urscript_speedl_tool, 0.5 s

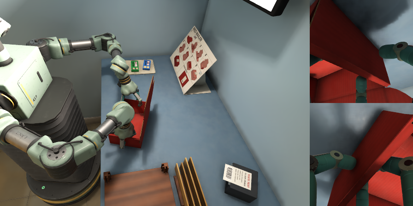R -107 834 500, -4 100 5, 10 -4 99, 6, tips 0 -16 132, 7 6 130, -5 5 130. L -65 813 728, 34 91 -21, 28 12 95, 57, tips 0 36 137, 31 -21 139, -31 -18 137. Base. Camera 870, 4 74 67, 100 -5 0

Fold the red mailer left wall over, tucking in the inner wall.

speedl(in_tool([0.000, 0.000, 0.000, 0.00, 0.00, 0.00]), a=5) # right
rq_move(255) # right
set_thumb([0.000, 0.000, 0.000]) # right
set_index([0.000, 0.000, 0.000]) # right
set_middle([0.000, 0.000, 0.000]) # right
speedl(in_tool([-0.020, 0.011, -0.022, -0.20, -0.39, -0.02]), a=5) # left
rq_move(123) # left
set_thumb([0.000, 0.009, 0.011]) # left
set_index([0.017, -0.004, 0.015]) # left
set_middle([-0.012, -0.005, 0.013]) # left
set_base([0.000, 0.000, 0.000])
